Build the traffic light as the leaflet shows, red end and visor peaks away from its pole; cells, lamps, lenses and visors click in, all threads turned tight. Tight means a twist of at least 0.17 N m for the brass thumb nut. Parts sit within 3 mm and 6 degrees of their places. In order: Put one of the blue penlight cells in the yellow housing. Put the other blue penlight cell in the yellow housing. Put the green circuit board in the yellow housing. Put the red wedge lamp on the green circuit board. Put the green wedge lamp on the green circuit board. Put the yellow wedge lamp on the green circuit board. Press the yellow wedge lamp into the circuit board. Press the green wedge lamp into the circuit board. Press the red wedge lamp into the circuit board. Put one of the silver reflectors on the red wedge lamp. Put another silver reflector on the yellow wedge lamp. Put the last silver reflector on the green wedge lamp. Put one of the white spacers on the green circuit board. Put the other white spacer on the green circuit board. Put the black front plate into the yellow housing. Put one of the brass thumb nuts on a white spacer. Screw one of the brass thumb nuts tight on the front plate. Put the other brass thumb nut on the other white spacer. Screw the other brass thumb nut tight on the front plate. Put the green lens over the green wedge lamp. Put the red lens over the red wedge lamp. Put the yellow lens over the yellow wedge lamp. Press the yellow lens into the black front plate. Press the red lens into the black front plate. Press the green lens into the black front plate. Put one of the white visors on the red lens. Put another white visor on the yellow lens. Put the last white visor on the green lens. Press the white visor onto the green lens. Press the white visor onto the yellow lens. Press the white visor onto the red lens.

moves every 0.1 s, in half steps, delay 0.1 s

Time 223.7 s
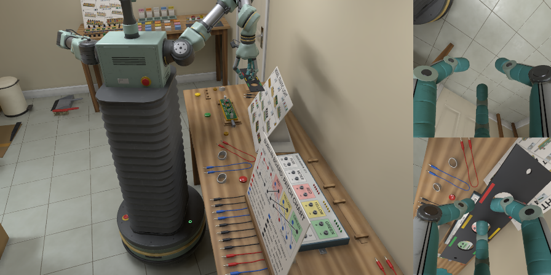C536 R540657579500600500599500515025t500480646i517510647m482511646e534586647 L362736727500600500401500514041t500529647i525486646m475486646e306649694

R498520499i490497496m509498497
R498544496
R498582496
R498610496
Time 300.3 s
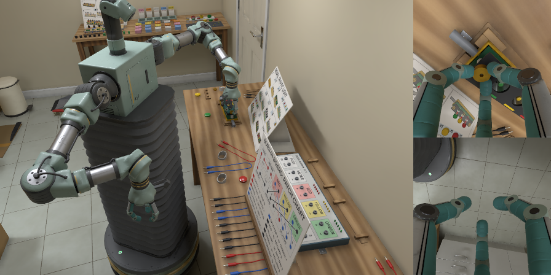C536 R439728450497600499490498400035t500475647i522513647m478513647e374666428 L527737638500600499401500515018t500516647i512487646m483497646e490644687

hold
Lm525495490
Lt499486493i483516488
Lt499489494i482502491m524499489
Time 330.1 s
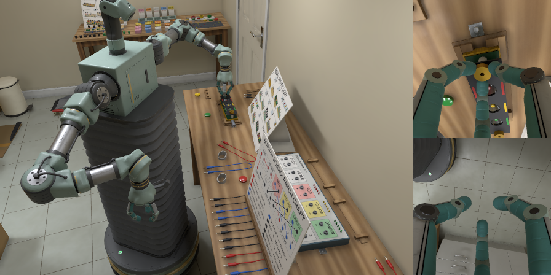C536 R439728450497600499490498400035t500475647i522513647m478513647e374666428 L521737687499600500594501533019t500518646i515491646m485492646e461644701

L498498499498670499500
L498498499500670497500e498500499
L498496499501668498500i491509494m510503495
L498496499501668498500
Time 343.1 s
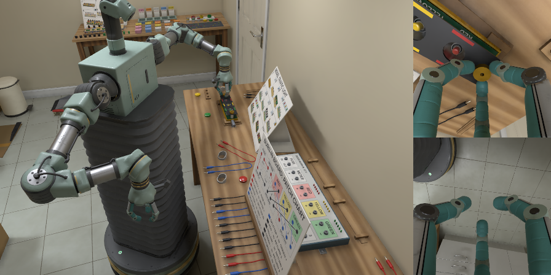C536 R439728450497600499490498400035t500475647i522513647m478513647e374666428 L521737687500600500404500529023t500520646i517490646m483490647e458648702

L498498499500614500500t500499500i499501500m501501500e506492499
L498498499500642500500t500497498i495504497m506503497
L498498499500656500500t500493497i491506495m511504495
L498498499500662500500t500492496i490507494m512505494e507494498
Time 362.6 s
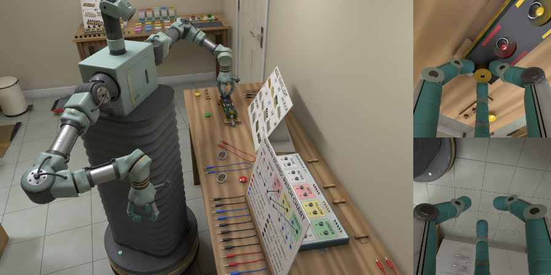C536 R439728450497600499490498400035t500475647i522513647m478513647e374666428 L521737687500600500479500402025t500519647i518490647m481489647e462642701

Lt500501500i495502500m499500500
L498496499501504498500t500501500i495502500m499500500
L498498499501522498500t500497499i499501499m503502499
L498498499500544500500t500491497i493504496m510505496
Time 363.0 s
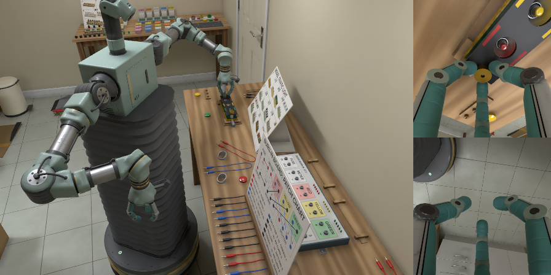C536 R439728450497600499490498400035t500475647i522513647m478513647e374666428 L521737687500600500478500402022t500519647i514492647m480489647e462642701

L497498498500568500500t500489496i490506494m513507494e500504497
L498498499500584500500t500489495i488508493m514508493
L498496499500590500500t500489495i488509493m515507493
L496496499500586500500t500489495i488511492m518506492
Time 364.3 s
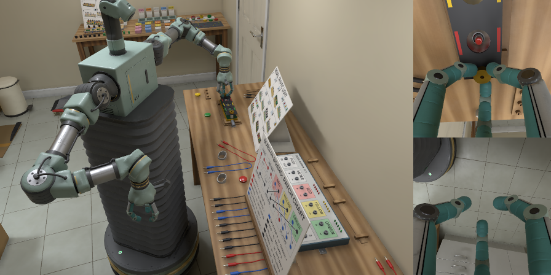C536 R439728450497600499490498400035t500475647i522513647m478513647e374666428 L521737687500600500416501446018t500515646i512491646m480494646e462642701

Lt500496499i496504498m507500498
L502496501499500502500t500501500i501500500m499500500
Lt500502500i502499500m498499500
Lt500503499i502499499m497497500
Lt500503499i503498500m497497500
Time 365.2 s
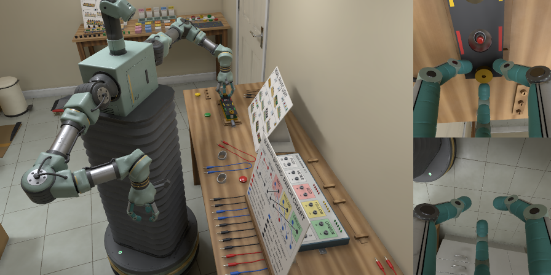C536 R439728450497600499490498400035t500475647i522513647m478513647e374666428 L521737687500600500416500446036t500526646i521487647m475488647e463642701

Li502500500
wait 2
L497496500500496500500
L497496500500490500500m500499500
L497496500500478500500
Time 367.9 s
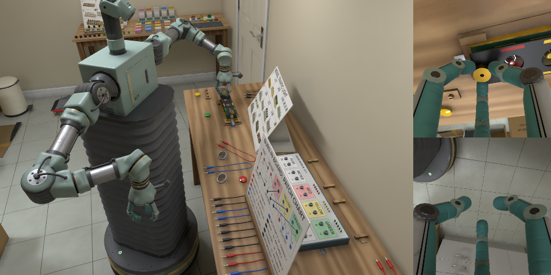C536 R439728450497600499490498400035t500475647i522513647m478513647e374666428 L521737688500600500543500410022t500518647i517491647m482490647e462643701

L497498500500522500500t500494497i493504496m510505496
L497498500500544500500t500490494i487508492m516509492e501504498
L498498499500568500500t500489494m516508492
L498498499500584500500
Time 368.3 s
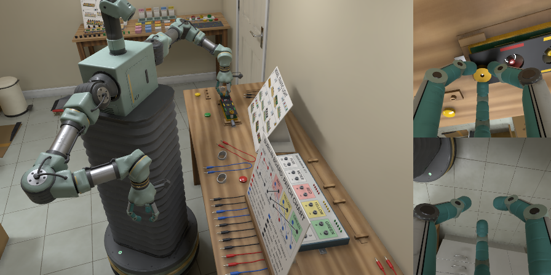C536 R439728450497600499490498400035t500475647i522513647m478513647e374666428 L521737688500600500536500407019t500517646i515492646m482491647e462642701

L498498499500590500500t500488495i487509493m519506492
L498498499500588500500t500487494i487511492m522505490
L498498499501574498500t500485493i485514490m523505489
L500498500500558497500i486516490
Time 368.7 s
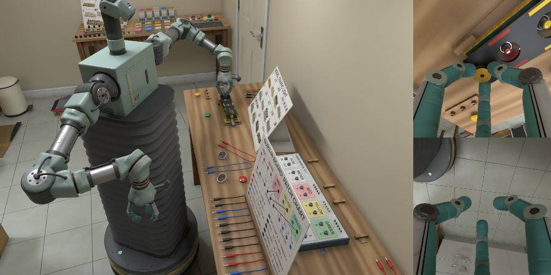C536 R439728450497600499490498400035t500475647i522513647m478513647e374666428 L521737688500600500493500400019t500517646i512489646m482494646e462642701

L500496500498538499500i487517490m523504489
Li489518490m524502489
L499496502500510500500
Li490519490m525500489
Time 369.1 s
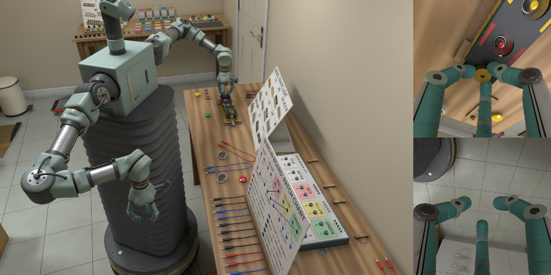C536 R439728450497600499490498400035t500475647i522513647m478513647e374666428 L521737687500600499468500405018t500516646i511488646m481496646e462642701

hold
Lt499485493i490520490m526499489
Lt499489495i490512493m519503492
Lt500496498i497505498m507500498
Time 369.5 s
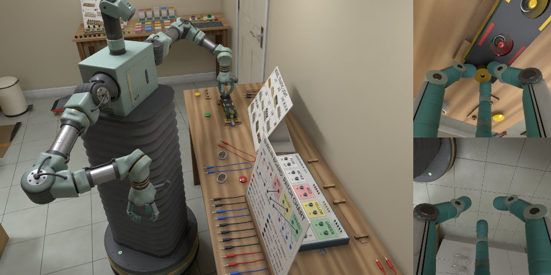C536 R439728450497600499490498400035t500475647i522513647m478513647e374666428 L521737687500600500467500406018t500517646i512489646m482495646e462642701

L498498499502502501500t500501500i500499500m499500500
Lt500502500i502499500m498499500
Lt500503500i503498500m498498500
L497496500500500500500t500503500i504498500m497497500
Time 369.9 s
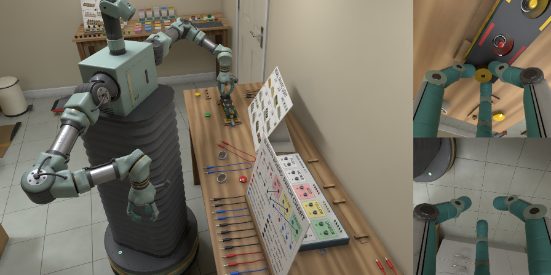C536 R439728450497600499490498400035t500475647i522513647m478513647e374666428 L521737687500600500467500406022t500519647i512488646m479495647e462642701

Lt500507500i508498501m496494500
L497496500t500507500i508499501m498494500
Lt500504500m500495500
Li503501500
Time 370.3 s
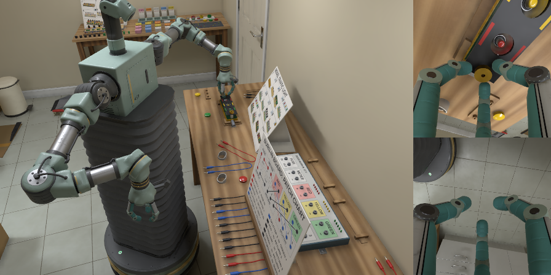C536 R439728450497600499490498400035t500475647i522513647m478513647e374666428 L521737688500600500467500406034t500526647i519486647m476490647e462642701

hold
hold
L498498499t500495500i496503500m505502500
hold
Lt500495500i496503500m505502500
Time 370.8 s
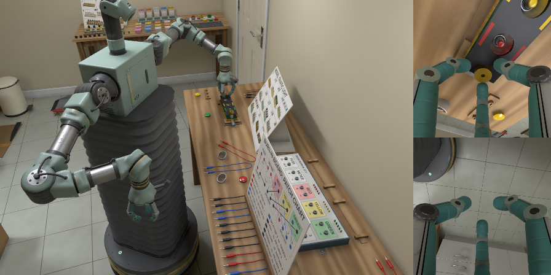C536 R439728450497600499490498400035t500475647i522513647m478513647e374666428 L521737688500600500467500406035t500526647i522487647m478487647e462642701

Lt500495500i495503500m505503500
Lt500495500m505503500
Lt500495500i495503500m500500499
Lt500500499i495503500m500500499
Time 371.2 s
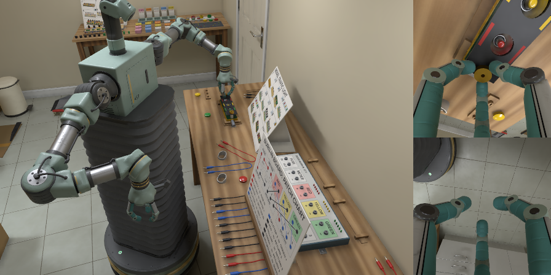C536 R439728450497600499490498400035t500475647i522513647m478513647e374666428 L521737687500600500467500406023t500519647i516491647m482490647e462642701

L498498499500504500500t500498499i498501499m504502499
L498498499500522500500t500492496i492504495m512507495
L496498499500544500500t500487494i486508491m518511491e500506497
L497498498500568500500t500486494i484509491m519512490
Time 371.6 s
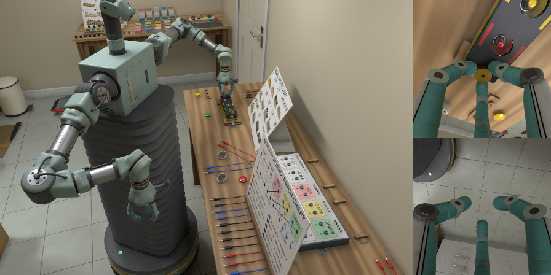C536 R439728450497600499490498400035t500475647i522513647m478513647e374666428 L521737687500600500465500406020t500518647i514492647m482490647e462642701

L497496498500584500500t500486494
L497496498500590500500i486510491m520510489
L497496498500586500500t500489495i490511493m518506491
L498498499500574500500t500488494i489514491m521505490
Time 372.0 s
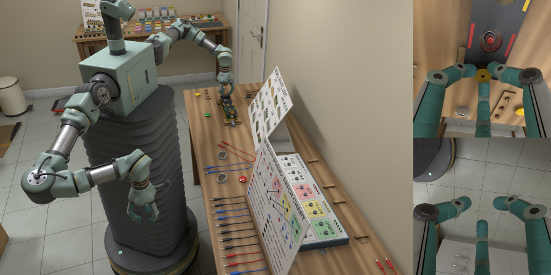C536 R439728450497600499490498400035t500475647i522513647m478513647e374667428 L521737687500600500432500426018t500517646i511489646m481493647e462642701

L497498500500560500500t500486493i488517490m524505489
L497496500500540500500t500485493i488519490m526503488
Li489520490m526501488
Li489522489m524499490
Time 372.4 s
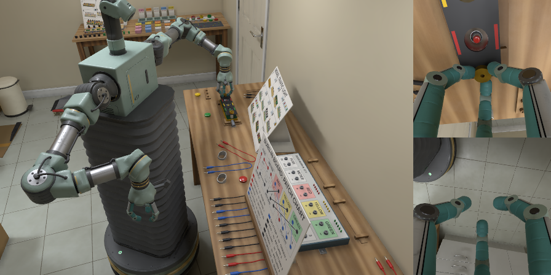C536 R439728450497600499490498400035t500475647i522513647m478513647e374667428 L521737687499600500412500453018t500517646i510487646m482497646e462642701

hold
Lt499485492i489524488m524497489
Lt499485492i490525488m525496489
Lt499488495i490518491m519500492
L500496497500500497500t500496499i496506498m506500498
Lt500501500i500499500m499500500
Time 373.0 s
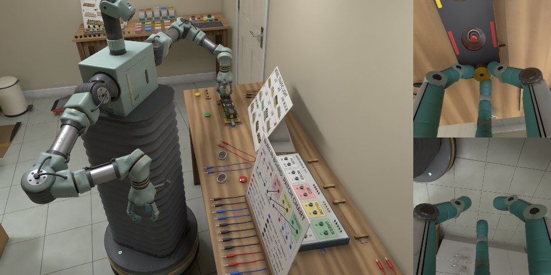C536 R439728450497600499490498400035t500475647i522513647m478513647e374667428 L521737687500600500410500457019t500517646i511486646m483497646e462642701

Lt500502500i502499500m498499500
Lt500503500i504499500m498497500
Lt500504500i504499500m498497500
Lt500507499i509499500m496493499
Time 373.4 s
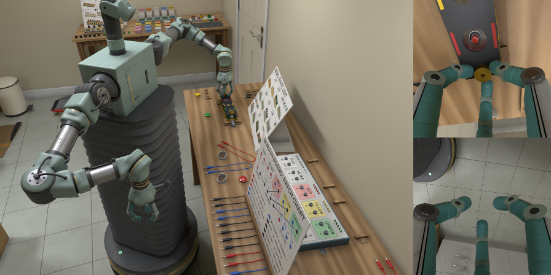C536 R439728450497600499490498400035t500475647i522513647m478513647e374667428 L521737687501600500410501457025t500521647i513485646m479496646e462642701

Lt500505500i508501501m497491500
Li507501500m498493500
Li503501500m500497500
Li502501500m501499500
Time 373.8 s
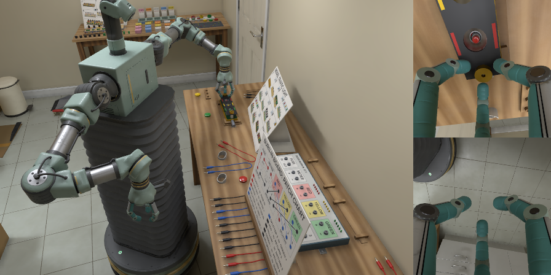C536 R439728450497600499490498400035t500475647i522513647m478513647e374667428 L521737687501600500410501457037t500526647i522486646m476487646e462642701

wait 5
L497498500
hold
hold
hold
L499478502
L500458497500498500500t500501500
Re502502501 L501446478500480500500e485500503
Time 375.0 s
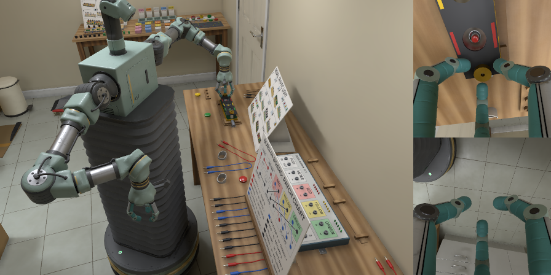C536 R439728450497600499490498400035t500475647i522513647m478513647e374667428 L521736687501600500410500457036t500526647i523487647m477487646e462641701

L504448455500456500500
L507464429500426500500
L511480407500404500500
L513490394500392500500
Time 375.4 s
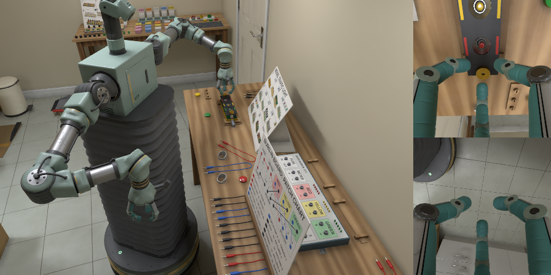C536 R439728450497600499490498400035t500475647i522513647m478513647e374667428 L522730681501600500422500437037t500527647i523487647m477487646e460641702

L513496389499386502500
L514498387497382500500
L511498387497380500500
L512498386500380500500
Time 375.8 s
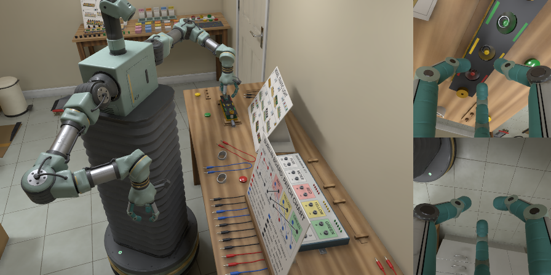C536 R439728450497600499490498400035t500475647i522513647m478513647e374667428 L524729664500600500470500405037t500527647i523487647m477487646e468642699

L511498387500382500500
L513498391500386500500
L511500397500392500500
L508508418500412500500
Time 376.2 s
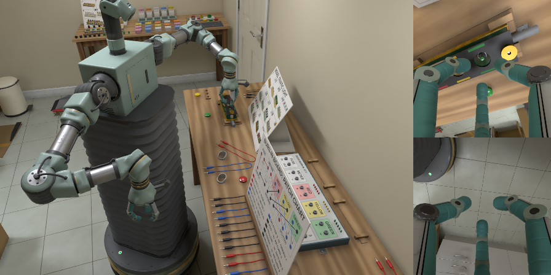C536 R439728450497600499490498400035t500475647i522513647m478513647e374667428 L526729647500600500530500405037t500527647i523487647m477487646e479644694

L505516441500436500500e552504469
L501516466500462500500e531502479
hold
L499502494498492499500
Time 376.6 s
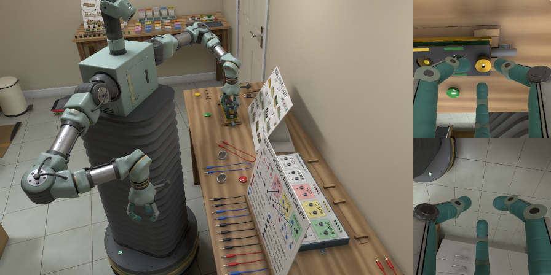C536 R439728450497600499490498400035t500475647i522513647m478513647e374666428 L528732638500600501560501420037t500527647i523487647m477487646e487645689

hold
hold
hold
L499508502
L499518502
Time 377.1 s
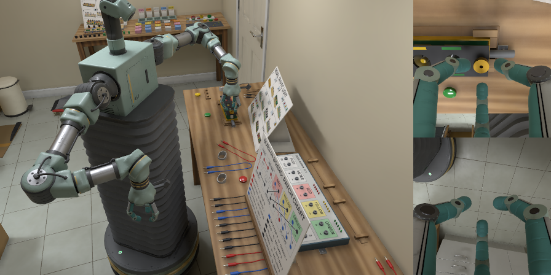C536 R439728450497600499490498400035t500475647i522513647m478513647e374666428 L528732638500600500562500421037t500527647i523487647m477487646e487645689

L498526503
L499526502
L499520502
hold
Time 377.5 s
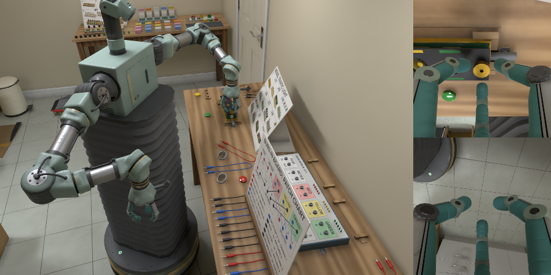C536 R439728450497600499490498400035t500475647i522513647m478513647e374666428 L528735638500600500562500421037t500527647i523487647m477487646e488646688

hold
hold
hold
L498500503t500495500i496502500m503502501
Lt500494500i496503500
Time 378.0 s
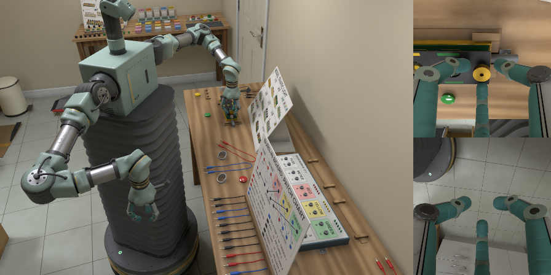C536 R439728450497600499490498400035t500475647i522513647m478513647e374666428 L528737638500600500561500421037t500527647i523487647m477487646e488647688

Lt500494500i496503500m504502500
L499500502t500494500i496503500m505503500
Lt500494500i495502500m505503500
Lt500494500i495502500m505503500
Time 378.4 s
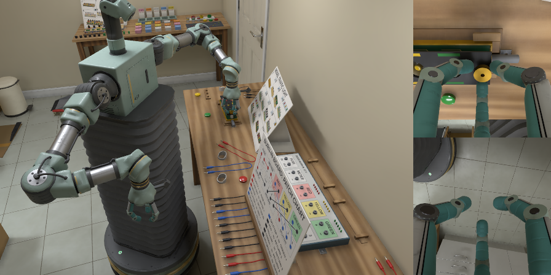C536 R439728450497600499490498400035t500475647i522513647m478513647e374666428 L528737638500600500561500421026t500520647i518490647m481489647e488647688

Lt500500499i495503500m500500499
L499500502500504500500t500495498i496502498m505503498
L499500502500522500500t500489495i490506494m513508494
L497498500500544500500t500484492i484510489m520512489
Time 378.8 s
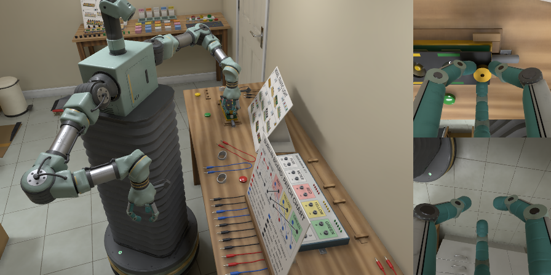C536 R439728450497600499490498400035t500475647i522513647m478513647e374666428 L528737638500600500561500421022t500518647i515491647m482489647e488647688

L497498500500568500500i484510490
L498498499500584500500t500485493i485509491
L498498499500590500500t500484493i485510491m521510489
L498498499500586500500i485512491
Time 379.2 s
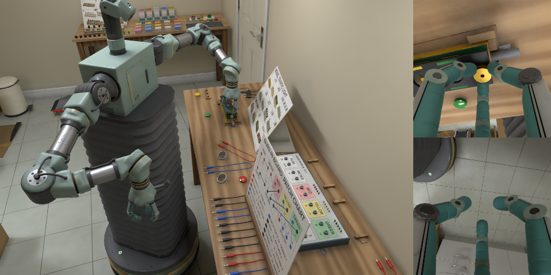C536 R439728450497600499490498400035t500475647i522513647m478513647e374666428 L528737638500600500537500407018t500517647i513490646m482492647e489647688

L497498500500574500500t500484492i486515490m523507488
L499498502500560500500i488517490m523505489
L499498502500540500500i489519490m524503489
Li490521490m524501489
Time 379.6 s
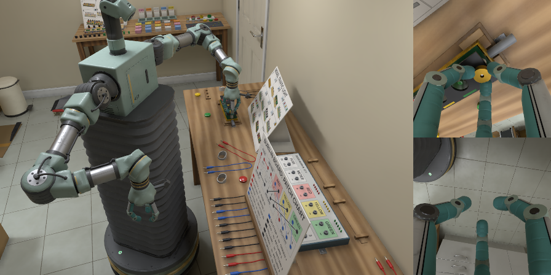C536 R439728450497600499490499400035t500475647i522513647m478513647e374666428 L528737638499600500497500400018t500516647i510486645m482496646e489647687

Li489523489m522499490
Lm522498490
Li490524489m523497491
hold
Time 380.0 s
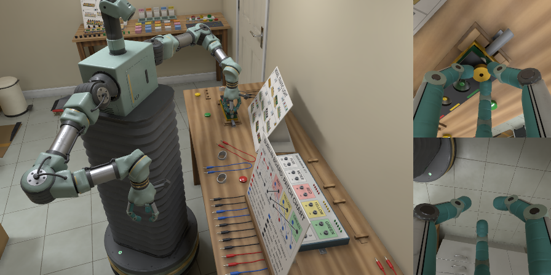C536 R439728450497600499490498400035t500475647i522513647m478513647e374666428 L528737638499600500488500401018t500516647i512486646m484497646e489647687

Lt500488494i489518491m517501493
L500498500501500498500t500496498i496506498m506499498
Lt500501500i500499500m499500500
Lt500502500i502499500m498498500
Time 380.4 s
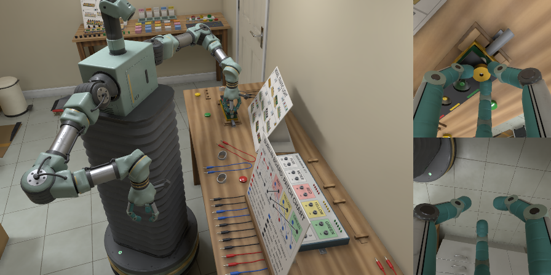C536 R439728450497600499490498400035t500475647i522513647m478513647e374666428 L528737638500600500488500401019t500517647i512486646m483497646e489647687

Lt500503500i503499500m498498500
Lt500504500i504499500m498497500
Lt500508500i508499501m495493500
L497496500t500506500i507501501m494492500
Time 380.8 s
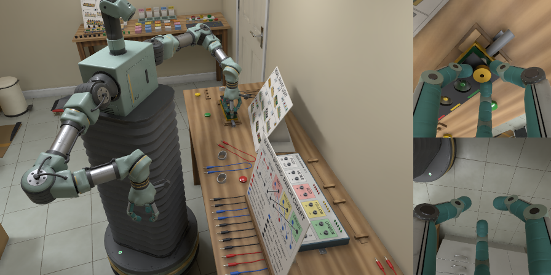C536 R439728450497600499490499400035t500475647i522513647m478513647e374666428 L528737638500600501488501401027t500521647i515484646m479495646e489647687

Li506501500m497492500
Li505502500m500496500
hold
Li501501500
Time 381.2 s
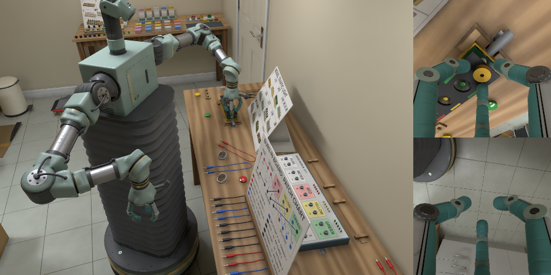C536 R439728450497600499490498400035t500475647i522513647m478513647e374666428 L528737638500600501488501401037t500526647i523486646m476487646e489647687

hold
L497496500t500504499i503498500m497498500
L497480500t500507499i506497500m495497500
L493464502498502499500t500506500
L473458515498504499500
L444464530500508500500
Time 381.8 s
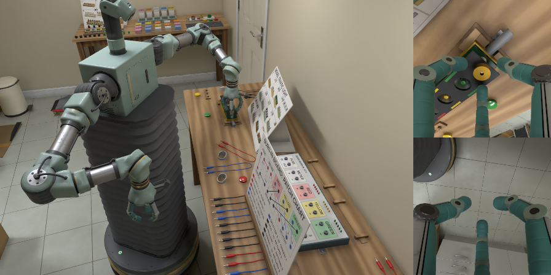C536 R439728450497600499490498400035t500475647i522513647m478513647e374666428 L528735638500600500488500401048t500532646i528484646m472484646e488646688

L415484545500512500500
L394500555500514500500
L385512561500516500500
L382518561500518500500e393490547
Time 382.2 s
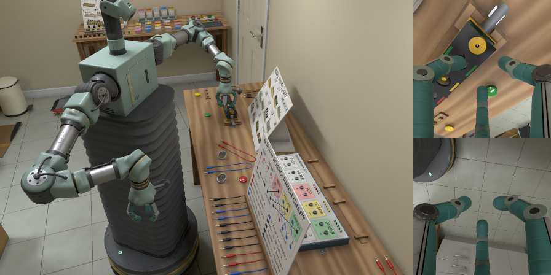C536 R439728450497600499490498400035t500475647i522513647m478513647e374666428 L518732643500600500483500401050t500533647i529483647m471484646e478644694

Re504498498 L386522559500516500500e398492540
L396528553500516500500e406492534
L421534540500512500500e437496520
L448540525
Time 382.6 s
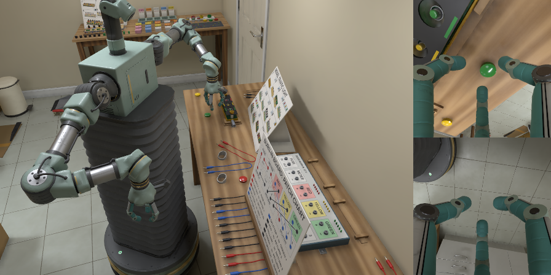C536 R439728450497600499490499400035t500475647i522513647m478513647e374666428 L501735652501600500474500403050t500533647i529483647m471484646e463643701

L473532512
L488520506
hold
hold
